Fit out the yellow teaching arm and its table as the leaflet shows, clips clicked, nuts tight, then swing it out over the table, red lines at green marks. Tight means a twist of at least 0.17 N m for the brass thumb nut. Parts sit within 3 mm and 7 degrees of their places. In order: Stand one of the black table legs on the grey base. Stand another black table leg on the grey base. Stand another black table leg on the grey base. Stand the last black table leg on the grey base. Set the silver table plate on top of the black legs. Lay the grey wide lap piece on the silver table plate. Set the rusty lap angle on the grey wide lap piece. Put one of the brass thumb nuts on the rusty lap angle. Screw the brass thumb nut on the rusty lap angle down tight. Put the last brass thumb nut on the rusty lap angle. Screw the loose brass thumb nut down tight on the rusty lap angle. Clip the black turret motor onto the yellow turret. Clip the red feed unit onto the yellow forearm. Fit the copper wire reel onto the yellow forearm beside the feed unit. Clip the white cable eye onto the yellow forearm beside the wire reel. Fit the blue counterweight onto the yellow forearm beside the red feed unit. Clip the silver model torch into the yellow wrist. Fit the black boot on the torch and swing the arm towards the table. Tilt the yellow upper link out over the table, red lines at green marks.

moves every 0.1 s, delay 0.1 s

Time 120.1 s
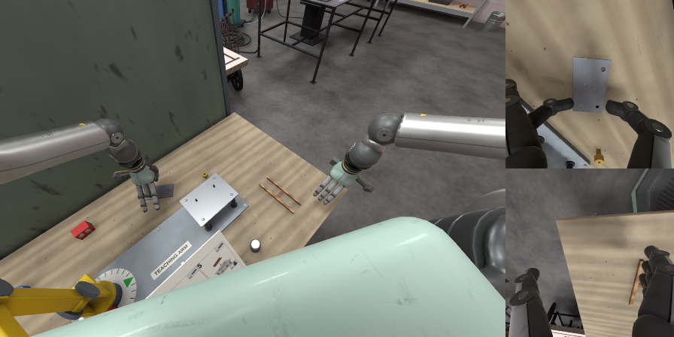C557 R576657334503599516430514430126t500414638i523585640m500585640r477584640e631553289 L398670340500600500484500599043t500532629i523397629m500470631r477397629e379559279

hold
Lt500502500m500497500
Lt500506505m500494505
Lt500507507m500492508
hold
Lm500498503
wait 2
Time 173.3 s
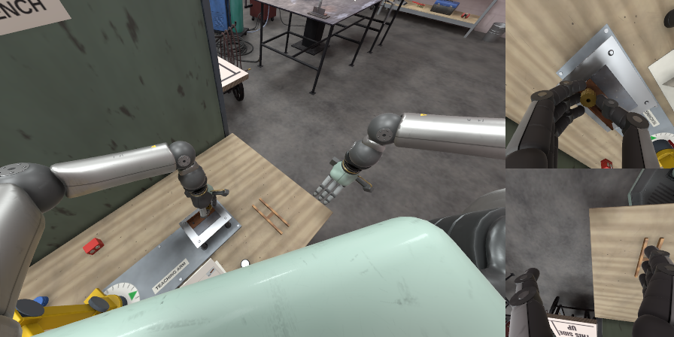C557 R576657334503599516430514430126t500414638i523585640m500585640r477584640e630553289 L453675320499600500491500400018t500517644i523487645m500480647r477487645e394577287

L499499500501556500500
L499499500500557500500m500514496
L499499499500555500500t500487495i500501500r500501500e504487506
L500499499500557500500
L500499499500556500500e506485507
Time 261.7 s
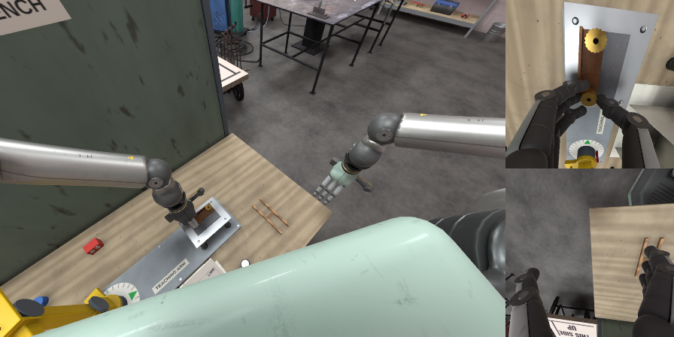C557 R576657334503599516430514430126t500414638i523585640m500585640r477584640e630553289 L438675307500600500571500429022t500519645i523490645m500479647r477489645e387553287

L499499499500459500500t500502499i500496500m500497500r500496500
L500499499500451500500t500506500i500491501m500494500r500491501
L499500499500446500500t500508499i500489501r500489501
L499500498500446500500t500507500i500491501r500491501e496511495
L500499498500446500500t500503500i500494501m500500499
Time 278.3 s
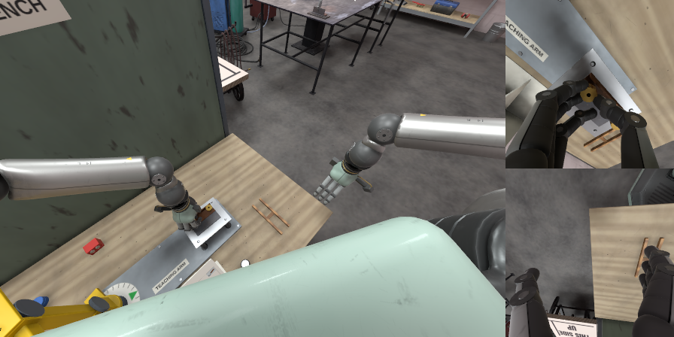C557 R576657334503599516430514430126t500414638i523585640m500585640r477584640e631553289 L441676307500600500506500600013t500514644i523489646m500483646r477506640e383564282

L500498498500511500500
L500498498501510500500
L499498498501508500500
L499498498500505500500
hold
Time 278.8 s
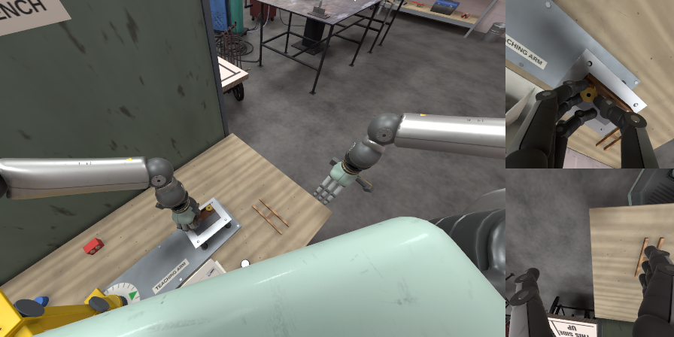C557 R576657334503599516430514430126t500414638i523585640m500585640r477584640e630553289 L441676307500600501523499597013t500514644i523489646m500483646r477506640e383563282

hold
hold
L499498499500503500500
L499498498500506500500
L500498498501509500500
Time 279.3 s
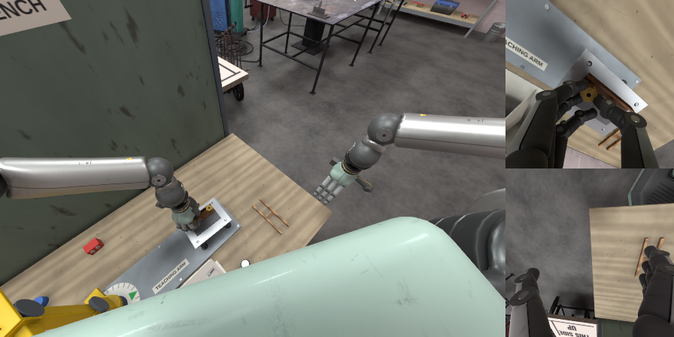C557 R576657334503599516430514430126t500414638i523585640m500585640r477584640e630553289 L441676307500600500525500597013t500514644i523489646m500483646r477506640e384563283

L500499498501511500500
L500499498500510500500
L499498497500508500500
hold
L499499498500502499500
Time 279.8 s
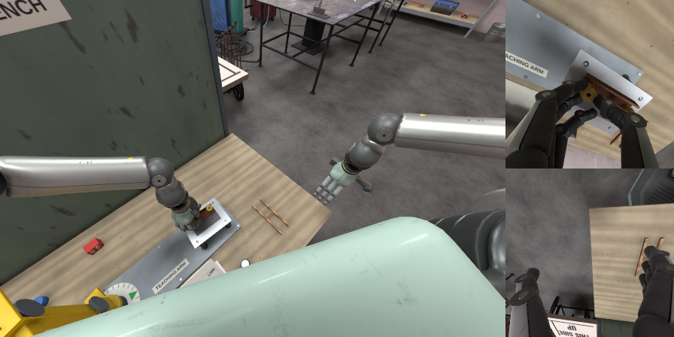C557 R576657334503599516430514430126t500414638i523585640m500585640r477584640e630553289 L441675307500600500541500591013t500514644i523488646m500483646r477506640e384562283

hold
hold
hold
hold
hold
hold
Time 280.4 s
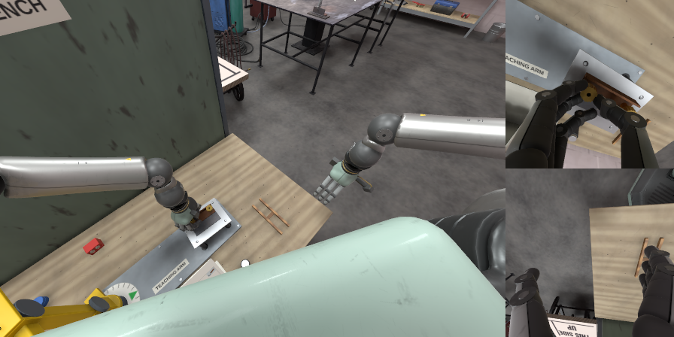C557 R576657334503599516430514430126t500414638i523585640m500585640r477584640e630553289 L441675307501600500542500591013t500514644i523488646m500483646r477506640e383562283

hold
L500499498500504500500
L500499498500507500500
L499499498501509500500
L499499498501510500500
L499498499500510500500t500480490i500520490m500514494
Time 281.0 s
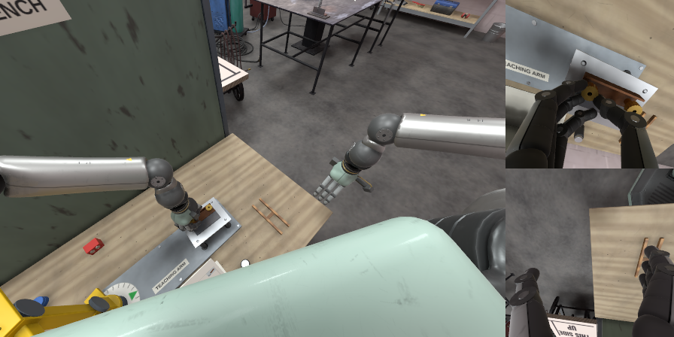C557 R576657334503599516430514430126t500414638i523585640m500585640r477584640e630553289 L441676306500600500551500586010t500514644i523488646m500486646r477506640e384562283

L499498499500508500500
hold
hold
Lt500484493i500517493m500510496
Lt500495498i500506498m500503499
Lt500501500i500499500m500499500
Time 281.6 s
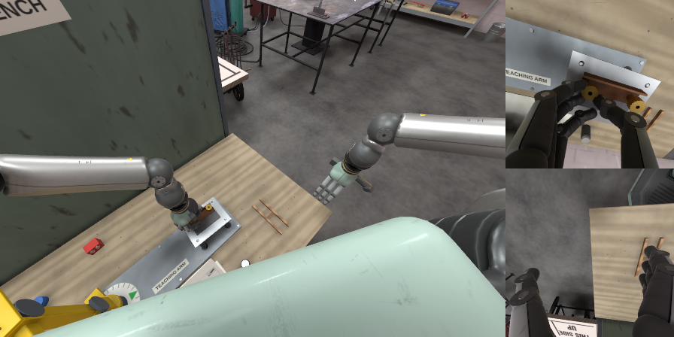C557 R576657334503599516430514430126t500414638i523585640m500585640r477584640e630553289 L441676306500600500558500581010t500514644i523487646m500486646r477506640e384561284

Lr500499500
Lr500498500
Lt500500499i500500499m500500499
Lt500503499i500498499m500498499r500496500
Lt500508500i500493500m500493500r500488503
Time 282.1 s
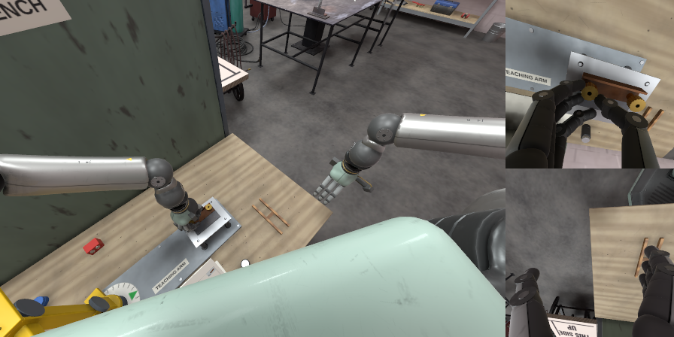C557 R576657334503599516430514430126t500414638i523585640m500585640r477584640e630553289 L441675306500600500558500581015t500516644i523484647m500483646r477505640e384561284

Lt500513501i500490500m500488500r500478505
Lt500510501i500492500m500488500r500477505
Lt500505501i500496500m500494501r500482504
Lm500500501r500490502
Lm500504500r500495501
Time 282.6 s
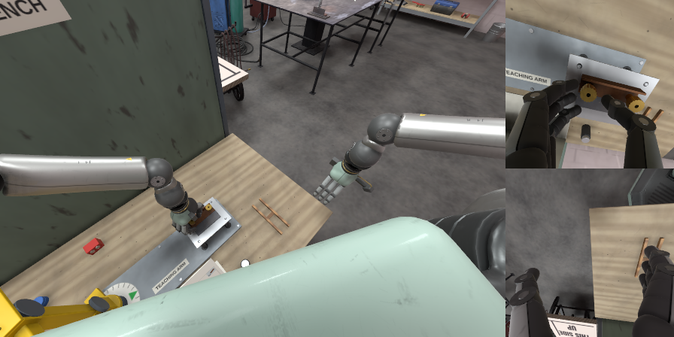C557 R576657334503599516430514430126t500414638i523585640m500585640r477584640e630553289 L441675306500600500558500581039t500527645i523475647m500471646r477479646e384561283

Lt500499500m500504500
Lr500498500
hold
L499499499
L498498499
L496498499
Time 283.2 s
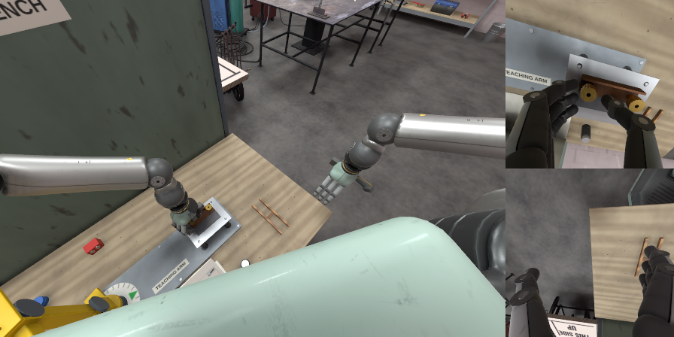C557 R576657334503599516430514430126t500414638i523585640m500585640r477584640e630553289 L440675306500600500558500581034t500527645i523475647m500475647r477475647e384561283

L496499499
L496499499500498500500e499496500
L497499500500486500500
L498500500500472500500
L498500499500459500500
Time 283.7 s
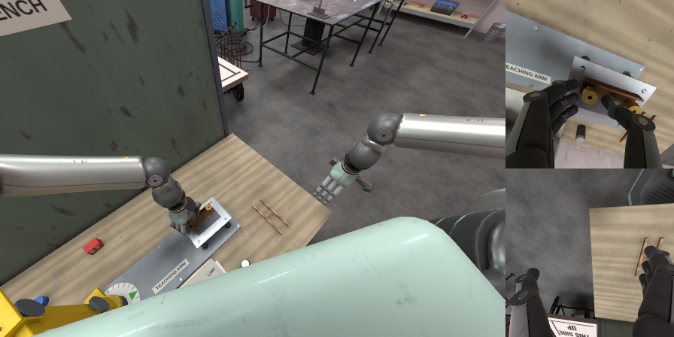C557 R576657334503599516430514430126t500414638i523585640m500585640r477584640e630553289 L439675307500600500545500589034t500527645i523475647m500475647r477475647e383560283

L499499499500451500500
L499500498500455500500
L500500499500464500500e500505499
L500500499500480500500
L500499500500494500500
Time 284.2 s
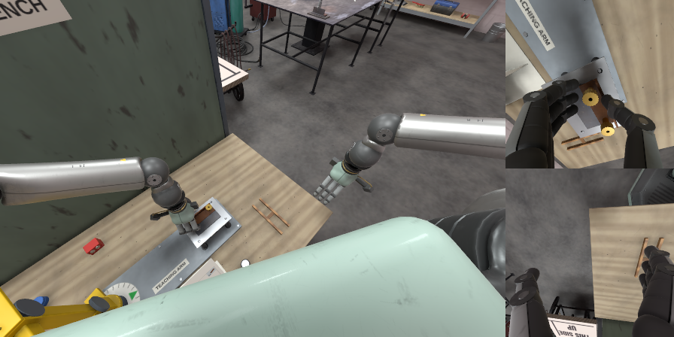C557 R576657334503599516430514430126t500414638i523585640m500585640r477584640e631553289 L439675307500600500472500596034t500527645i523475647m500475647r477475647e381565280

hold
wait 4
L499500498
hold
L500500499
L500500499
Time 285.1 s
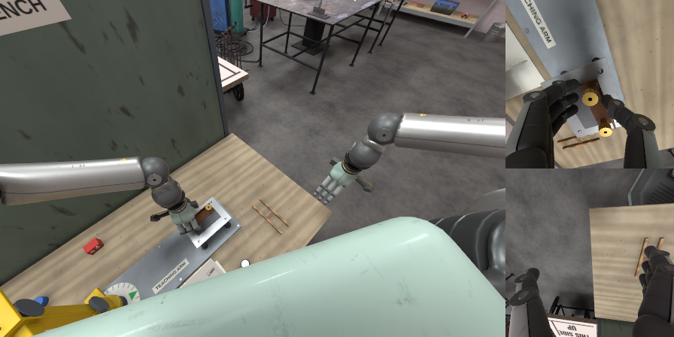C557 R576657334503599516430514430126t500414638i523585640m500585640r477584640e630553289 L439675307500600500470500595034t500527645i523475647m500475647r477475647e381565280

hold
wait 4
L500499500t500496500i500503500m500504500r500503500
L501499500500499501500t500495500i500505500m500505500r500505500
L502500501t500495500i500505500m500505500r500505500
L502500501t500495500i500505500m500505500r500505500
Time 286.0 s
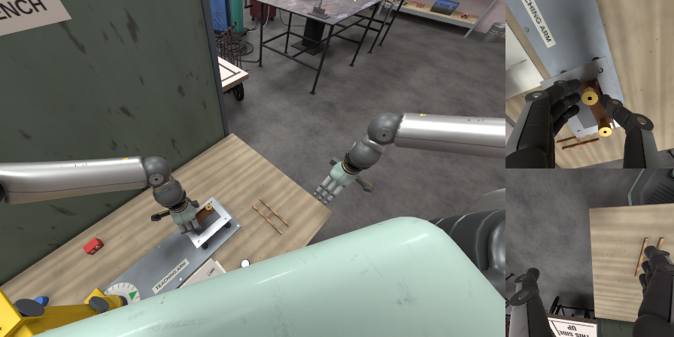C557 R576657334503599516430514430126t500414638i523585640m500585640r477584640e631553289 L439675307500600500470500595027t500524645i523478647m500479647r477478647e382566281

L502500501t500495500i500505500m500505500r500505500
Lt500495500i500505500m500502500r500505500
L500500500t500495500i500505500m500500499r500505500
Lt500495500i500505500r500505500
Lt500498500i500505500r500505500
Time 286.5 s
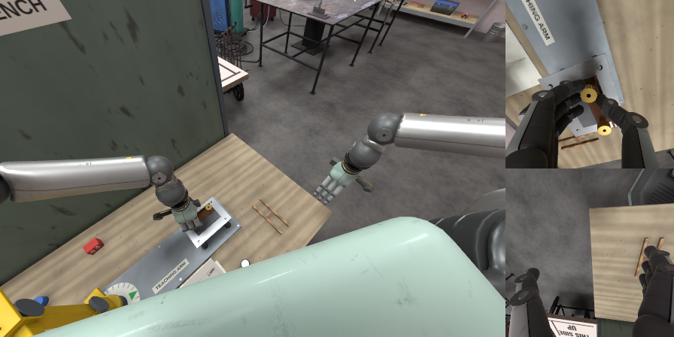C557 R576657334503599516430514430126t500414638i523585640m500585640r477584640e630553289 L440675308499600500469500595019t500517645i523485647m500480647r477485647e383566282

Lt500501500i500505500r500505500
Li500501500m500501500r500505500
Lr500505500
Lr500505500
Lt500495498i500504499m500502499r500502499
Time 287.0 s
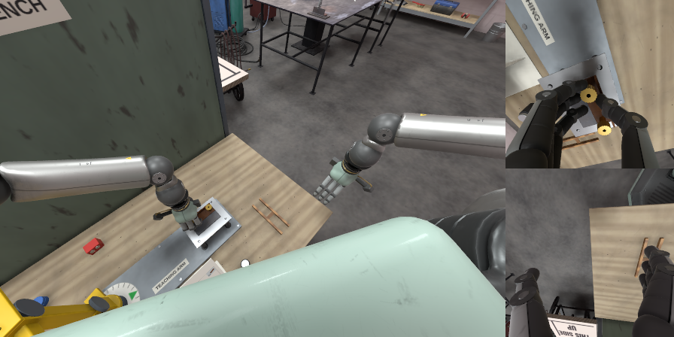C557 R576657334503599516430514430126t500414638i523585640m500585640r477584640e630553289 L440675308499600500469500595020t500518645i523488647m500480647r477492647e383566282

Lt500487495i500508497m500506498r500504497
Lt500486494i500509497m500507498r500504497
Lt500485493i500509496m500509497r500505497
Lt500484493i500511496m500511497r500505498
Lt500482491i500513494m500512496r500505498
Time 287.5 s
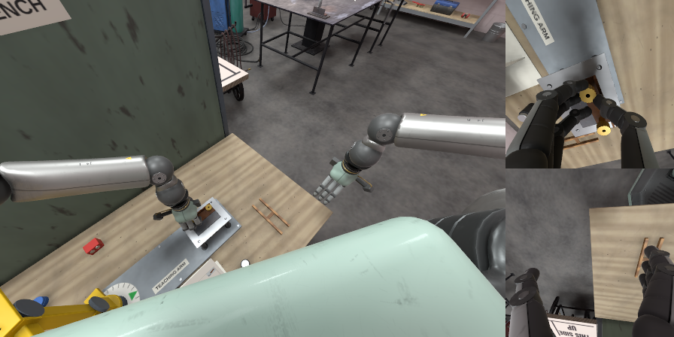C557 R576657334503599516430514430126t500414638i523585640m500585640r477584640e630553289 L440676308499600500469500595016t500514644i523489647m500480646r477498643e383566282

L500498498501504500500t500479490i500514494m500514496r500504498
L500499498501508500500t500477488i500516493m500515495r500504498
L500499497500512500500t500476487m500516494r500504498
L500499497500515500500t500476487i500516493m500518494
L500499497500514500500i500513494m500520493
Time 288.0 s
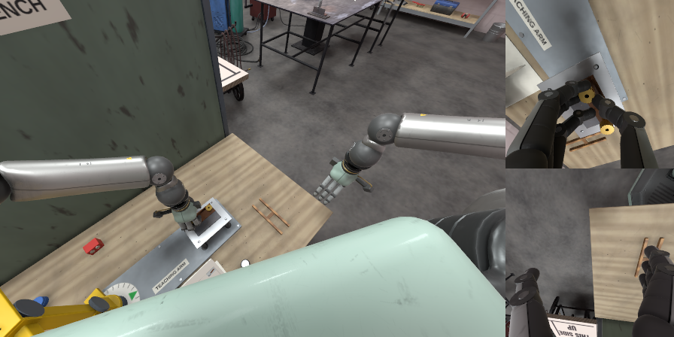C557 R576657334503599516430514430126t500414638i523585640m500585640r477584640e631553289 L440676308499600500483500598015t500512643i523492646m500479646r477505641e383565282

L500499498500512500500
L500499498501508500500
hold
hold
hold
hold
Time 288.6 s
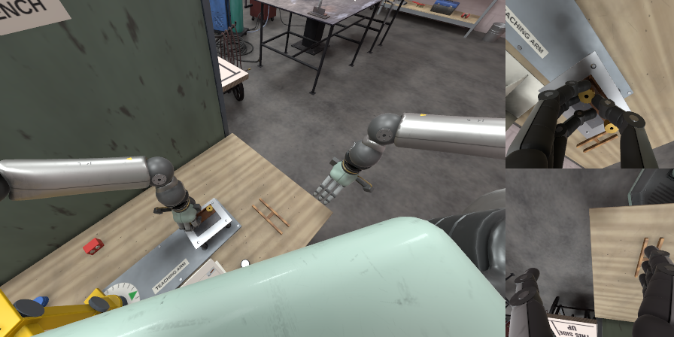C557 R576657334503599516430514430126t500414638i523585640m500585640r477584640e630553289 L440675308499600501497499600015t500512643i523492646m500479647r477506640e383565282

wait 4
Lt500488495i500506498m500511497
Lt500499500i500501500m500501500
Lt500501500i500499500m500499500r500499500
hold
Lt500500499i500499499m500499499r500498500
Lm500499500r500498500
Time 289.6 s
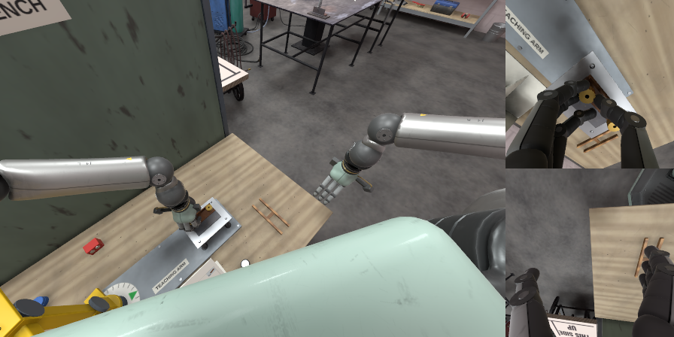C557 R576657334503599516430514430126t500414638i523585640m500585640r477584640e631553289 L440675308499600501497499600020t500515644i523490646m500478647r477505640e383565282

Lt500503499i500495500m500495500r500494501
Lt500509500i500486500m500492500r500482504
Lt500514500i500482500m500492500r500480505
Lt500510501i500487501m500495500r500479505
Lt500505501i500495501m500499500r500486503
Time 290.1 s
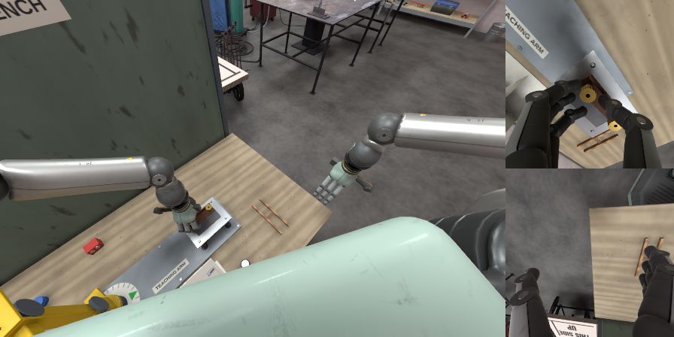C557 R576657334503599516430514430126t500414638i523585640m500585640r477584640e630553289 L441675308499600501497499600037t500525644i523476646m500470647r477487644e383565282

Lt500501501i500500501m500501500r500491502
Li500502500m500502500
Lm500503500
Lm500503500r500499500
Lm500503500
L499498498m500503500
L497498497
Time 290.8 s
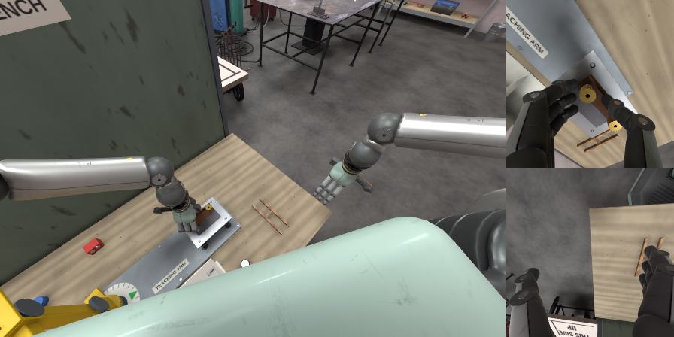C557 R576657334503599516430514430126t500414638i523585640m500585640r477584640e630553289 L440675308499600501497499600037t500527645i523475647m500472647r477475647e383565282

L496498497
L496499497m500501500
L497496497
L499492498
L500486499
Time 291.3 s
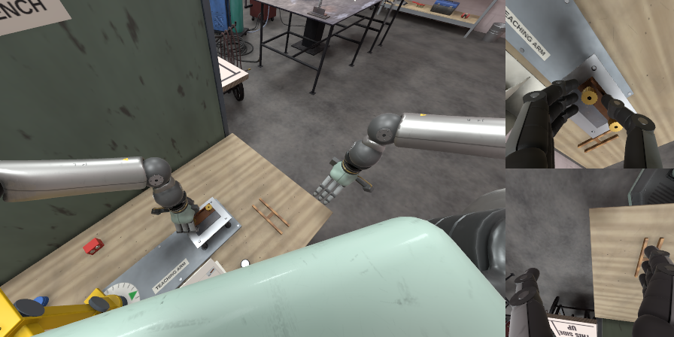C557 R576657334503599516430514430126t500414638i523585640m500585640r477584640e630553289 L439674307499600501497499600035t500527645i523475647m500475647r477475647e382564281

L499481499
L499478499
L499480499
L499485499
hold
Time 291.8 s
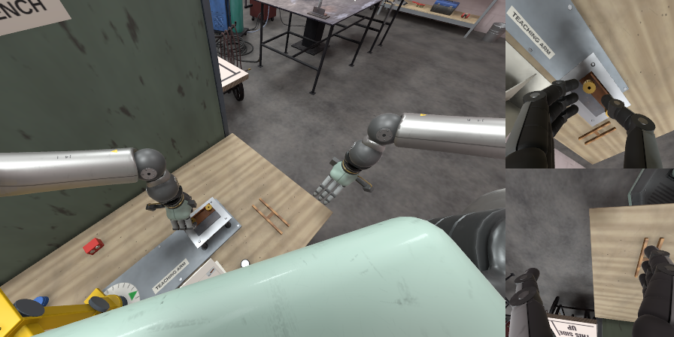C557 R576657334503599516430514430126t500414638i523585640m500585640r477584640e630553289 L439665307499600501497499600035t500527645i523475647m500475647r477475647e380558280

hold
hold
hold
L500499498i500499500r500499500
Lt500507502i500490502m500493502r500489502
Lt500523505i500467503m500477504r500463502
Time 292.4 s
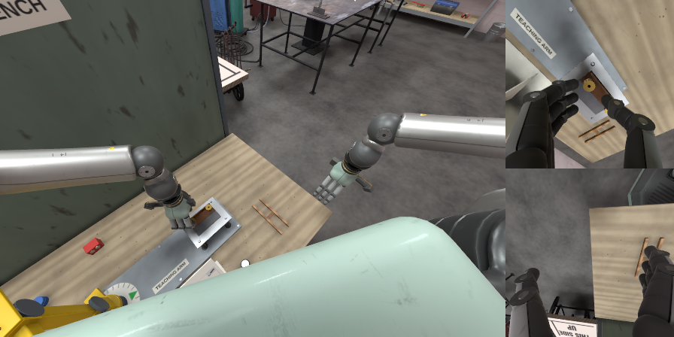C557 R576657334503599516430514430126t500414638i523585640m500585640r477584640e630553289 L439663307499600501497499600035t500527645i523475647m500475647r477475647e380557280

Lt500539502i500439492m500463502r500446495
Lt500538499i500442486m500461498r500444486
Lt500529495i500462484m500473496r500458481
Lt500518495i500486491
Li500494495r500489492
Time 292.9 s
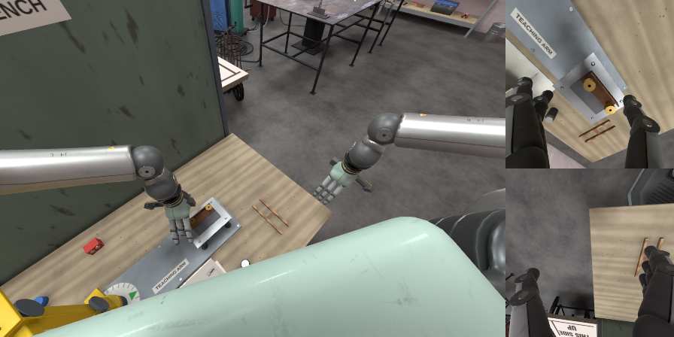C557 R576657334503599516430514430126t500414638i523585640m500585640r477584640e630553289 L439663307499600501497499600119t500567648i523407637m500431648r477410638e380557280

Lt500504498i500494495r500494495
Lt500500499i500490492m500501499
L501496497499502499500t500495500m500505500r500499499
L503493494499504498500t500492500m500508500
L508495490500508497500t500490500m500509500
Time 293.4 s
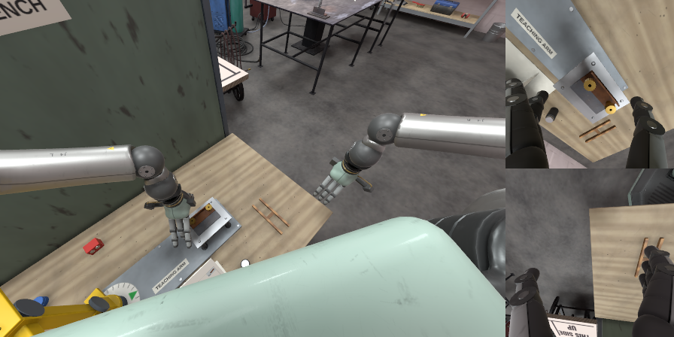C557 R576657334503599516430514430126t500414638i523585640m500585640r477584640e630553289 L439663306500600500498500600126t500573645i523400632m500429647r477398629e380557280

L513500486500511496500t500490500m500510500
L519506484498513495500t500491500m500510500e503506503
L522511483497515494500t500493500m500510500e505507505
L523514483497515493500t500494499m500510499
L524516483497516494500t500494499m500510499
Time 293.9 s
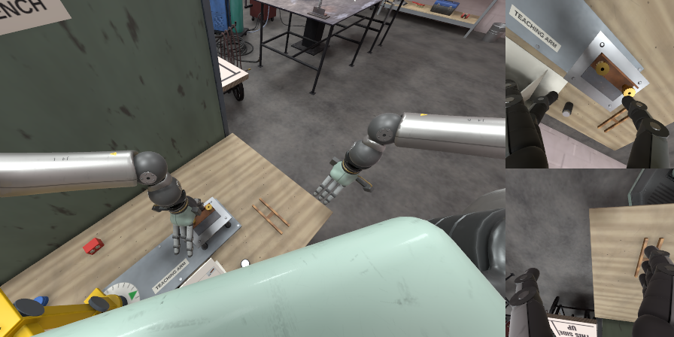C557 R576657334503599516430514430126t500414638i523585640m500585640r477584640e631553289 L448664300508600497520502598097t500559646i523398629m500445647r477397629e381559281

L523516484497516494500t500493500m500511500
L523516485497515493500t500492500m500511500
L523516485496516493500t500491500m500505500
L522516486496516494500t500491500m500505500
L524516485496516494500t500491500m500504500
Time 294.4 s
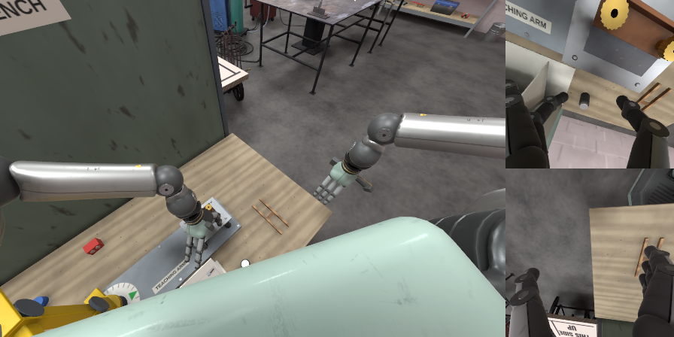C557 R576657334503599516430514430126t500414638i523585640m500585640r477584640e630553289 L461674291517598486549504587073t500550645i523398629m500460646r477397629e387567285

L525516485496515494500t500492500m500504500
L524515485496515494500t500503500m500502500
L524515484496516493500t500494499i500501501m500514498r500502502
L523514485496515494500t500499500i500500499m500501500r500499500
L522513485496513494500t500495500
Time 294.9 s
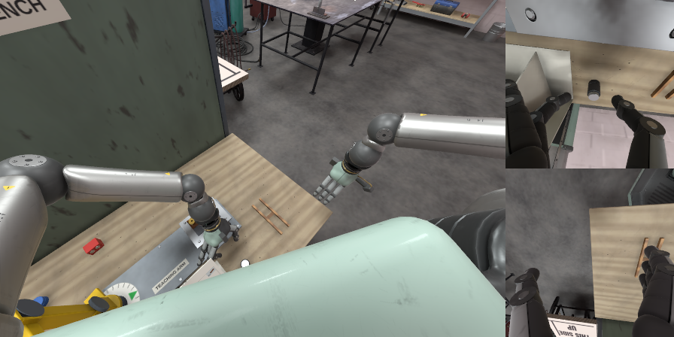C557 R576657334503599516430514430126t500414638i523585640m500585640r477584640e630553289 L475682283521594472573504568059t500543645i523398630m500466646r477398629e398576290

L520510486496511495500t500497500i500498498
L519508486496511495500t500497500i500498498
L516506488497510496500
L512504489497508497500i500496496
L509503491497506497500i500496496
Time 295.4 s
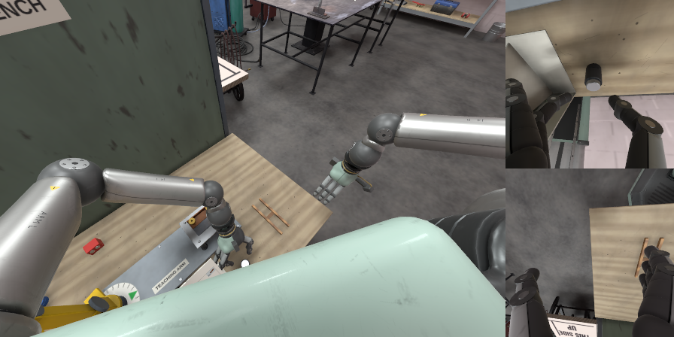C557 R576657334503599516430514430126t500414638i523585640m500585640r477584640e630553289 L486688276522589460587501550056t500538645i523401632m500465646r477398630e410582293

L506502493498505497500
L504503495
L502503496500501500500
L501502497500501500500
hold
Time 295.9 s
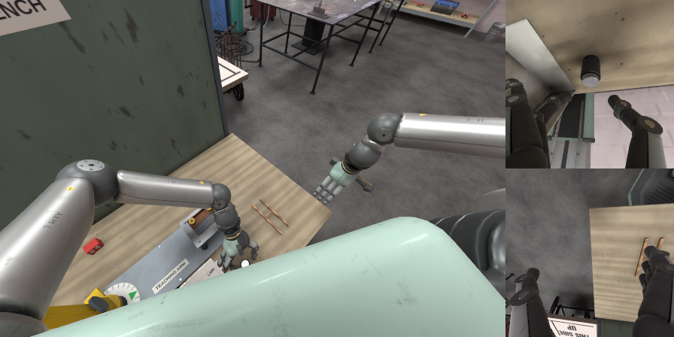C557 R576657334503599516430514430126t500414638i523585640m500585640r477584640e630553289 L490690273522587455590500543056t500538645i523401632m500465646r477398630e414585294

hold
hold
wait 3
L498508499500499500500e504502501
L498516499t500498500i500497497m500502500r500499499
L498520498t500495500m500505500
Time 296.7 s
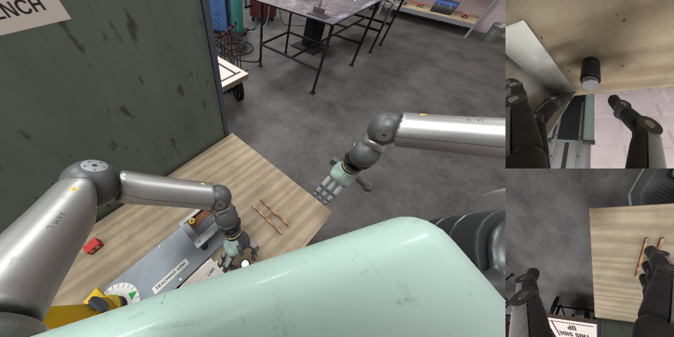C557 R576657334503599516430514430126t500414638i523585640m500585640r477584640e630553289 L489693273522587455590500543056t500538645i523401632m500465646r477398630e415585294

L499519498t500492500m500508500
L499519498t500489500m500510500
L500516499t500488500i500496496m500511500
L500509499t500496499m500505499r500499499
Lt500489496i500498498m500517494r500501501
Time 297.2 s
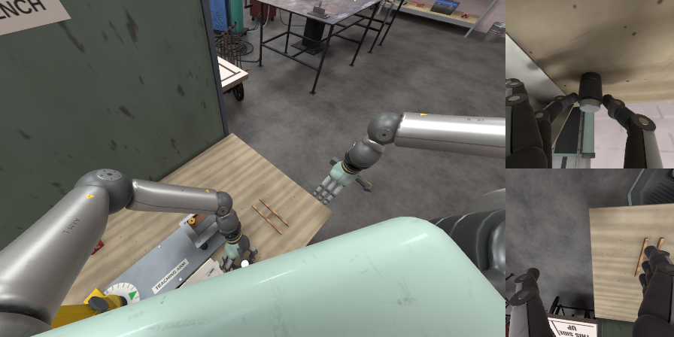C557 R576657334503599516430514430126t500414638i523585640m500585640r477584640e630553289 L489702273522587455590500543034t500527645i523402633m500475647r477399631e418591292

Lt500479492i500501501m500532486r500503503
L499500499t500472488i500503503m500540479r500506505
L499500499i500505504r500508506
L499499499t500472488i500505504m500540479r500507505
L499495499i500505503r500505504
